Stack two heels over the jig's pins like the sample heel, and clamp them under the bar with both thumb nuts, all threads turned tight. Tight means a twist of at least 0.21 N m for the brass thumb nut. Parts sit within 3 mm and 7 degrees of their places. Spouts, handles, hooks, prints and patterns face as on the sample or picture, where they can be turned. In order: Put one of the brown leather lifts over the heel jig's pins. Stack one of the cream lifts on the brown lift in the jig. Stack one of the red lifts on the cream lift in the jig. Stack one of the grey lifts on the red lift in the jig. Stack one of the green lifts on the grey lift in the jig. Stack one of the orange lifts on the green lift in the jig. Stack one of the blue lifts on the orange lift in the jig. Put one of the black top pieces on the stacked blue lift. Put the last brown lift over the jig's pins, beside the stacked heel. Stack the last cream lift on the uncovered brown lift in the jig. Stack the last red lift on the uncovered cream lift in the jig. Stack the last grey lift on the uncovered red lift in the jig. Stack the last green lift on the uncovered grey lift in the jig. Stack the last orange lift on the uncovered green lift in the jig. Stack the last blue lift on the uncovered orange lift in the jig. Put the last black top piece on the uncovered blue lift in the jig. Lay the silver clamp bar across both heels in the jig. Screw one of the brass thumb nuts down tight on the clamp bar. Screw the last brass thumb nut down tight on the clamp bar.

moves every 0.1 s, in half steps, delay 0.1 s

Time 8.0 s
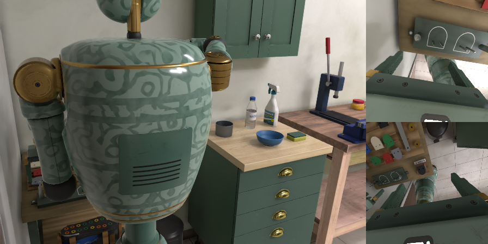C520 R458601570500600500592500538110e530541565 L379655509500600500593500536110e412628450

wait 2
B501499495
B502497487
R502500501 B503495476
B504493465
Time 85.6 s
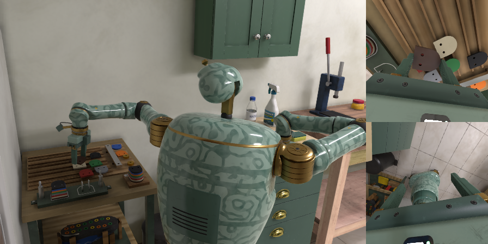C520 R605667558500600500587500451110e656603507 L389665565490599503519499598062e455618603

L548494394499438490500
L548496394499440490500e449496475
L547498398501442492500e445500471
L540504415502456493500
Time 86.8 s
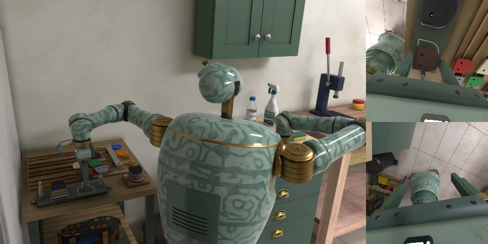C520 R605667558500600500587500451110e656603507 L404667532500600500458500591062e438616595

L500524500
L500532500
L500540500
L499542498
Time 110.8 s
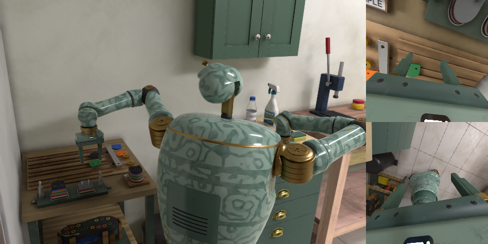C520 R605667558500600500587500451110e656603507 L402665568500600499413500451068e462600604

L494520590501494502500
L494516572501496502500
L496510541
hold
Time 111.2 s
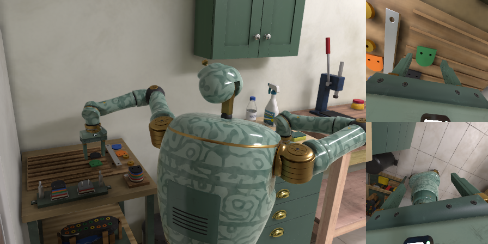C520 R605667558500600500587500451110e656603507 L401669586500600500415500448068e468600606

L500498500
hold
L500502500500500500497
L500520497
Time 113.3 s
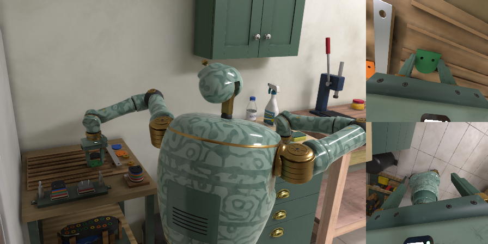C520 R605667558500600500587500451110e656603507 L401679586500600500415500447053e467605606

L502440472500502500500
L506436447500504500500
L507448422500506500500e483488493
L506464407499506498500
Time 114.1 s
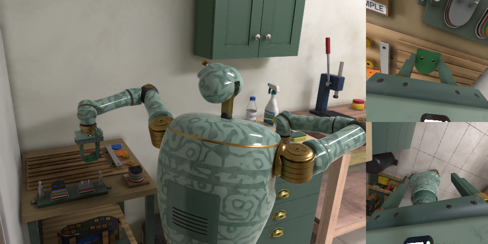C520 R605667558500600500587500451110e656603507 L402661561500600501412500453053e460598603

L507484398499506498500
L508492400499506498500
L507510417500506500500
L506526439
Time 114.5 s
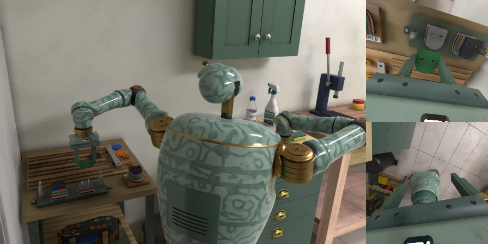C520 R605667558500600500587500451110e656603507 L404657540500600500410500457053e446599597

L504536462
L502534477
L501522489
hold
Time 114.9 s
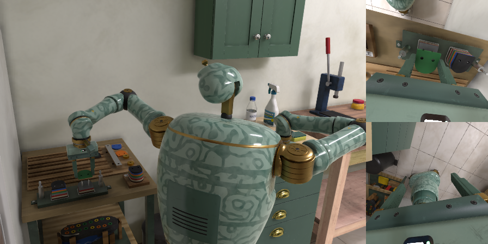C520 R605667558500600500587500451110e656603507 L405664530500600501409500459053e438602593

hold
hold
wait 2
L498500501
hold
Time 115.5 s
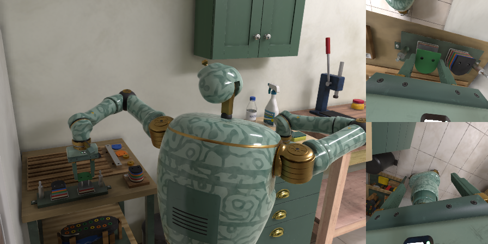C520 R605667558500600500587500451110e656603507 L405665530500600500409500458053e438603593

hold
hold
L500506500e497510503
L500514500
L500520500
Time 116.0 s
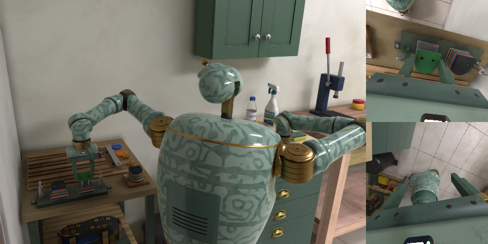C520 R605667558500600500587500451110e656603507 L405666530500600500409500458053e438603593

L500522500499500498500
L500526500
L500532500
L500524500
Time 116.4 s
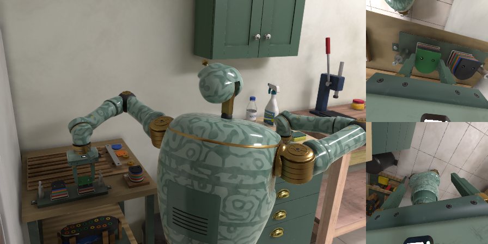C520 R605667558500600500587500451110e656603507 L405670530501600500409500458053e438605593

hold
hold
hold
L498500501500500500510
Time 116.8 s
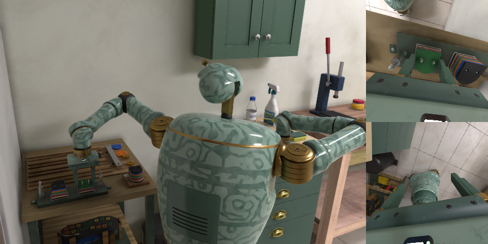C520 R605667558500600500587500451110e656603507 L405673530500600500409500458053e437605593

L498500501500500500509
hold
hold
L500494497
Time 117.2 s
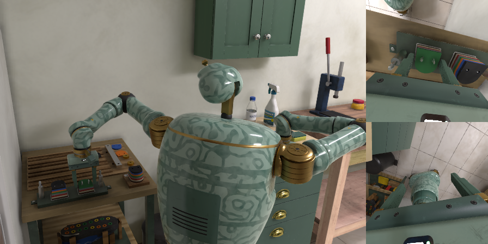C520 R605667558500600500587500451110e656603507 L405673531500600500409500458062e438605593

L500470497
L500442503500502500500
L504424520500510500500
L508422543500520500503
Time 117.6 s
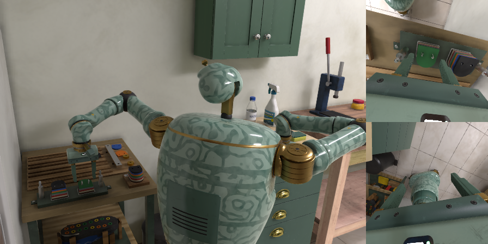C520 R605667558500600500587500451110e656603507 L405665531500600500409500460062e439604594

L515448572500534500500
L519482595502544499504
L523504605502548499500e596504541
L523512605500550500500
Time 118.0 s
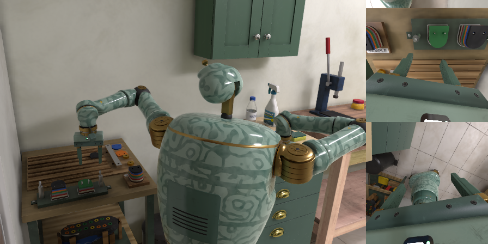C520 R605667558500600500587500451110e656603507 L408657547500600500401500484066e453600601

L523518605500550500500
L523522605502550499504
L521522604502550499500
L521522604502550499500
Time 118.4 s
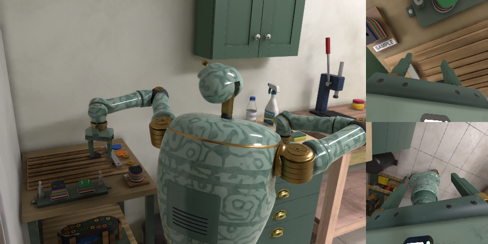C520 R605667558500600500587500451110e656603507 L413661569500600499402500521070e473602607

L521522604502550499500
L521522604502550499504e558518503
L521520604503548500500
L523520605503548500500
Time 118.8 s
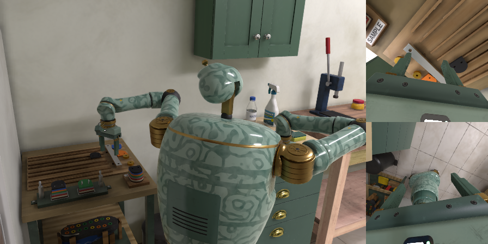C520 R605667558500600500587500451110e656603507 L417665589500600499414501551074e486605608

L523522602502550499500
L522522601500550500500
L518518591501542502500
L513514573503534500503
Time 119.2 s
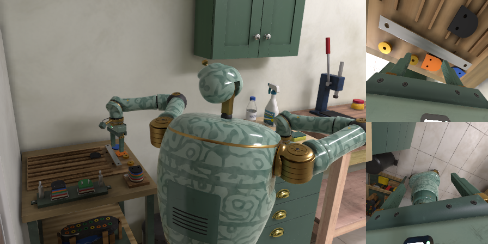C520 R605667558500600500587500451110e656603507 L422670610500600499437501578074e494608607

L507506542502520499500
hold
hold
hold
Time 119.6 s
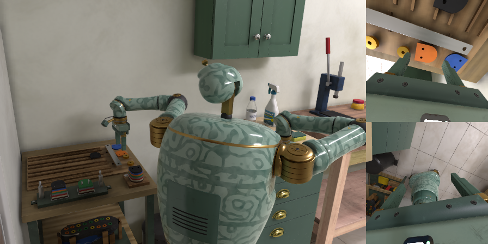C520 R605667558500600500587500451110e656603507 L425671620500600499451501587077e495610607

L499500498
hold
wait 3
L499516498500500500492
L499532498
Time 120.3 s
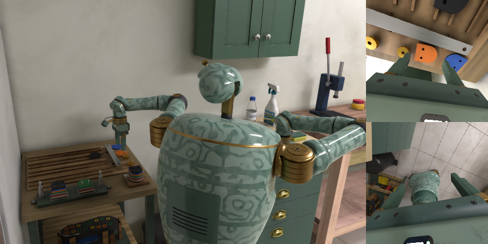C520 R605667558500600500587500451110e656603507 L424672620500600500451500587077e495610607

L499534498
L497526500
L499522498
L502518499
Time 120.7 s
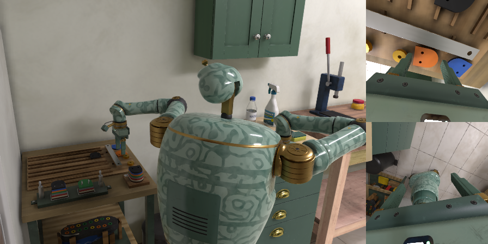C520 R605667558500600500587500451110e656603507 L424678620500600500451500587069e494614608

L500510500
hold
hold
L500500500500500500486
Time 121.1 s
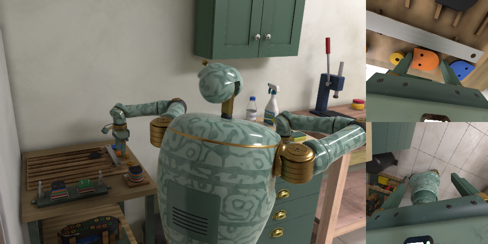C520 R605667558500600500587500451110e656603507 L424681620500600500451500587069e494615608

hold
hold
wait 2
L500500497500500500495
hold
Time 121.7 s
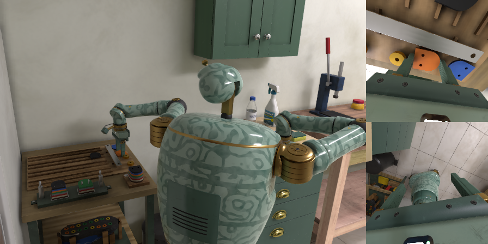C520 R605667558500600500587500451110e656603507 L424681621500600500451500587059e494615608

hold
hold
L499478498
L499456493
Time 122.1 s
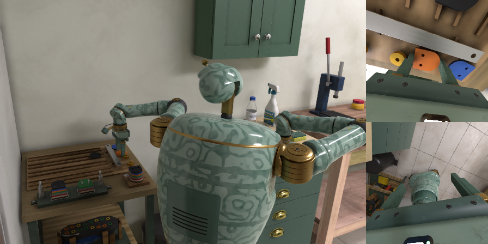C520 R605667558500600500587500451110e656603507 L424681620500600500451500587059e494615608

L495440470500502500500
L487438442
L480454419500502500500
L478472405e479500503
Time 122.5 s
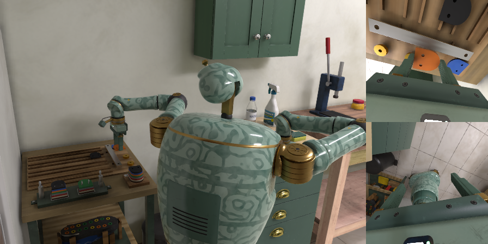C520 R605667558500600500587500451110e656603507 L422668612500600500452499588059e494609607

L477482398499502498500
L477482398499504498500
L477482398
L477482398
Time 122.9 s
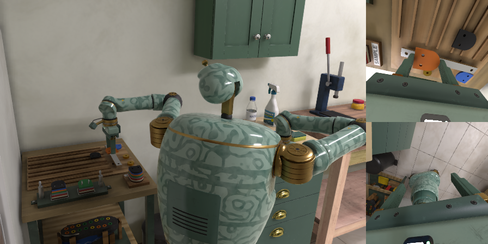C520 R605667558500600500587500451110e656603507 L418664591500600501454499589059e489609608

L477482398498502501500
L477484398497504500500
L477484398
L476482399500502500500e414510487
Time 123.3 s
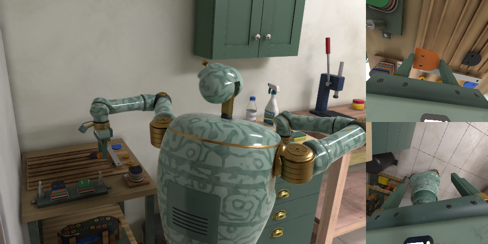C520 R605667558500600500587500451110e656603507 L413661570500600500456500590059e476609608

L477484398500502500500
L477486398
L477488398499502498500
L478494402499504498500
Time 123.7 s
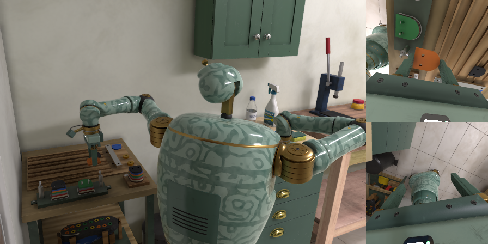C520 R605667558500600500587500451110e656603507 L408658549500600501457499590059e457610604

L483512419
L487528440
L491536463498500501500
L496536480
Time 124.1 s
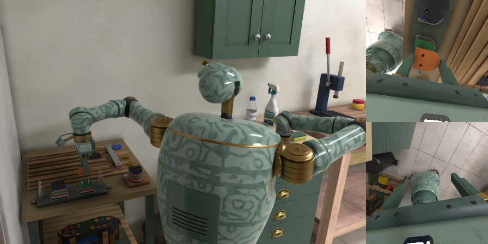C520 R605667558500600500587500451110e656603507 L404661533501600501458500591059e441612596

L498522491
hold
L500500500
hold
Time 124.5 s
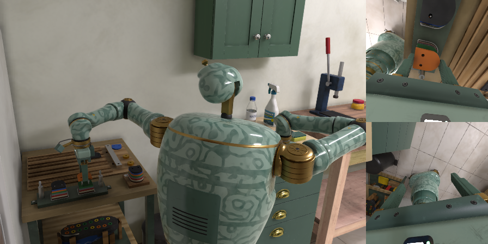C520 R605667558500600500587500451110e656603507 L404665532500600500458500591059e438613595

hold
L502506499
L500514497
L500516497e499512498
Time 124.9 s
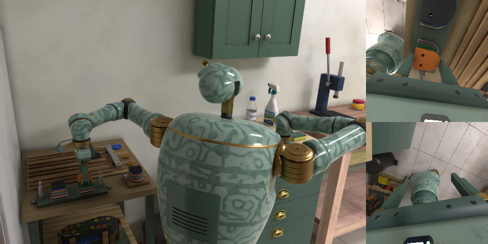C520 R605667558500600500587500451110e656603507 L404666532500600500458500591059e439613595

L500516500
L500520500
L500524500
L500518500
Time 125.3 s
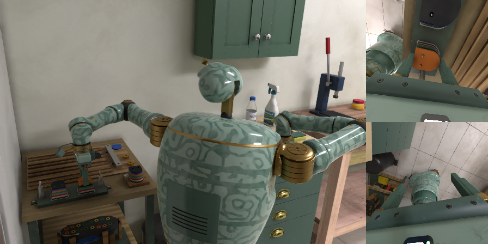C520 R605667558500600500587500451110e655602507 L404671532500600500458500591059e439615595

hold
hold
L500500500500500500510
L500500500500500500509
hold
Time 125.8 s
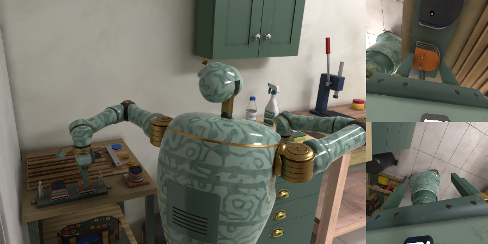C520 R605667558500600500587500451110e655603507 L404672532500600500458500591067e439616595

hold
L499494498
L499470498
L500442503500504500500
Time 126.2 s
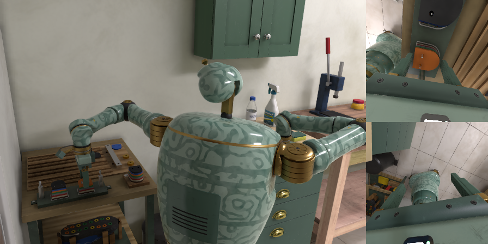C520 R605667558500600500587500451110e655603507 L404671532500600500458500591068e439616595

L504432526500522500500
L505438551500546500500
L506466574500564500500
L508494586502574499503
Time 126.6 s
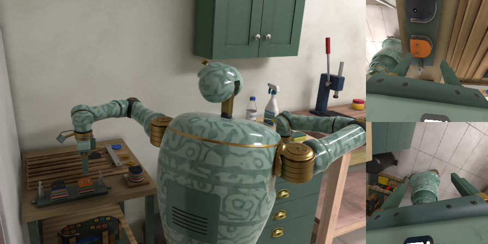C520 R605667558500600500587500451110e655602507 L405658539499600500479500598068e443613598

L509508590500578497500e571520533
L508512588502580499500
L508512588500580500500
L508512588500578500500
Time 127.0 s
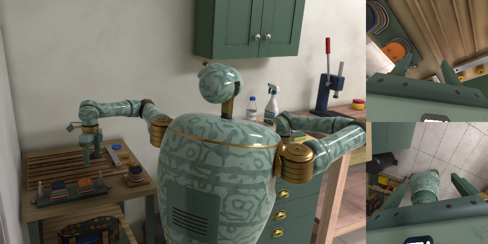C520 R605667558500600500587500451110e656603507 L407660558500600500536500593071e458616604

L508512588502578499500
L508512591502578499500
L507512590500578500500
L508512588500578500500e542524503
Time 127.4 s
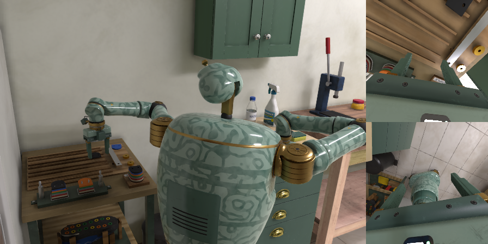C520 R605667558500600500587500451110e656603507 L409662577500600500581500558071e471620608

L508512588502578499500e535524501
L508512588502578499503
L508512588502578499500
L508512588503578500500
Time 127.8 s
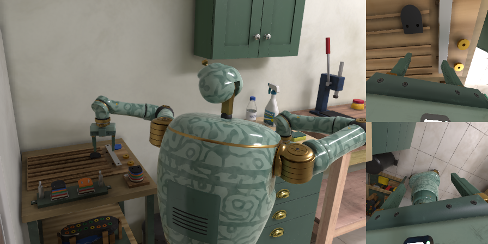C520 R605667558500600500587500451110e656603507 L411665596500600499600500504074e479624608

L508512588503578500500
L508512588500578500500
L508512588500578500500
L507510590503578500500
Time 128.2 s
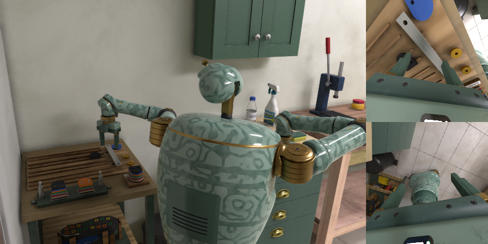C520 R605667558500600500587500451110e656603507 L413668615500600499586499449074e483628608

L507510590503578500500
L507510587503576500500
L506510577503566500500
L504506563501554502500
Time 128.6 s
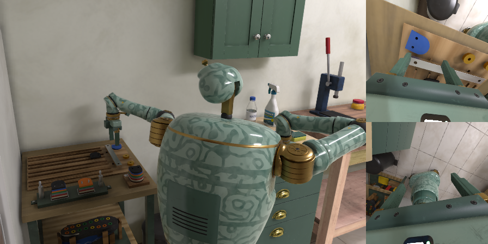C520 R605667558500600500587500451110e656603507 L415671633500600500545499411074e481630607

L502502536501532502500
hold
L497498500
hold
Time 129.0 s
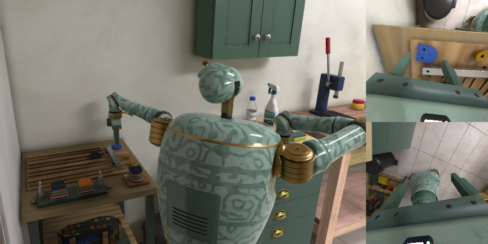C520 R605667558500600500587500451110e656603507 L416671640500600500526500403074e478631607

L499502498500500500497
L499518498
L497536497
L497544497
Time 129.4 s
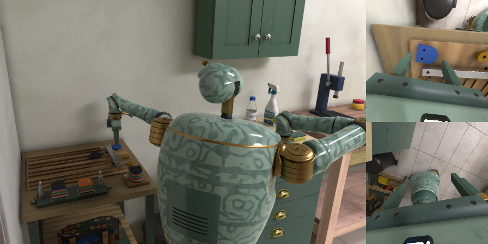C520 R605667558500600500587500451110e656603507 L415674640500600500526500403071e478632607

L499538498
L502522499
hold
hold
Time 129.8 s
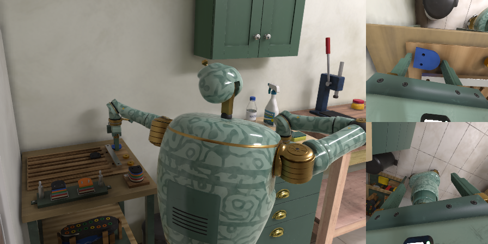C520 R605667558500600500587500451110e656603507 L415681639500600500526500403071e478637605

L499498498502500499483
hold
hold
L500500500
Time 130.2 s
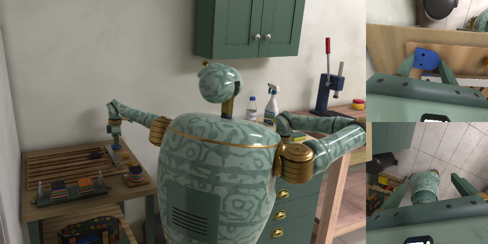C520 R605667558500600500587500451110e656603507 L415681639500600500526500403058e478637606

L500500500500500500495
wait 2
L500476497500498500500
L499452493500492500500
L498440467500470500500
L494442439500448500500
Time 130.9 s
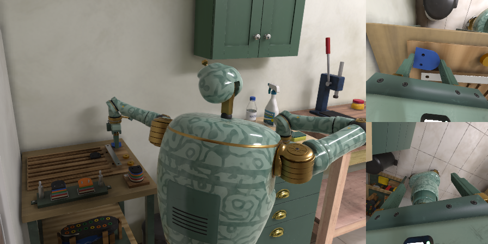C520 R605667558500600500587500451110e656603507 L415678639500600500527500404058e478634606

L493460422500432500500
L492478414499424498500
L492488412499420498500
L491488410497420500500
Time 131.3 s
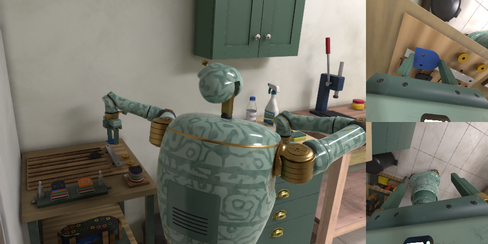C520 R605667558500600500587500451110e656603507 L414667624500600501568501426058e482628608

L491488410497420500500
L491488410498420501500
L491488410500420500500
L491488410500420500500
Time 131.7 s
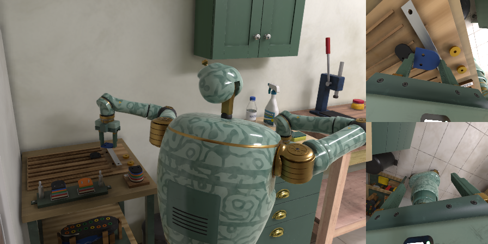C520 R605667558500600500587500451110e656603507 L412665609500600501595500468058e482625608

L491488410499420498500
L491488410497422500500e470490499
L491488410498422501500e463492498
L492488412498422501500
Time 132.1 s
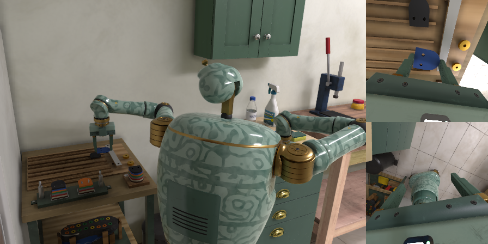C520 R605667558500600500587500451110e656603507 L410663588500600501595500533058e477621608

L492488412500422500500
L492488412500422500500
L492488412500422500500
L490488413499422498500
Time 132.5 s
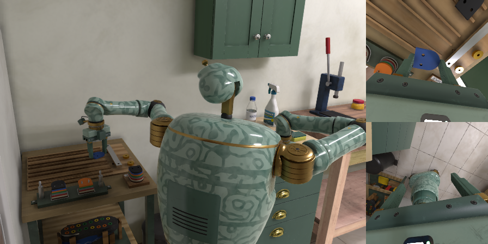C520 R605667558500600500587500451110e656603507 L408660569500600501561500579058e468617607

L490488413499422498500
L492488412498422501500
L492490412498422501500e430494471
L492496414500424500500
